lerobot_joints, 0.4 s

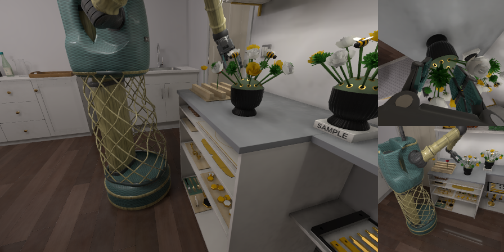R joints 119 17 41 111 77 86 7, 738 -179 1081, 36 -67 -65, 89 4 46, 53. Torso joints 786. Base. Camera 723 -1100 1146, -21 89 -40, 97 22 -1
{"j1.pos": 119.4, "j2.pos": 17.1, "j3.pos": 40.6, "j4.pos": 111.3, "j5.pos": 76.6, "j6.pos": 86.5, "j7.pos": 6.7, "grip.pos": 47, "t1.pos": 786.4, "forward.pos": 0.0, "left.pos": 0.0, "turn_left.pos": 0.0}

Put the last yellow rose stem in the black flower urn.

{"j1.pos": 120.4, "j2.pos": 16.3, "j3.pos": 41.8, "j4.pos": 112.1, "j5.pos": 78.2, "j6.pos": 87.5, "j7.pos": 7.1, "grip.pos": 47, "t1.pos": 786.5, "forward.pos": 0.0, "left.pos": 0.0, "turn_left.pos": 0.0}
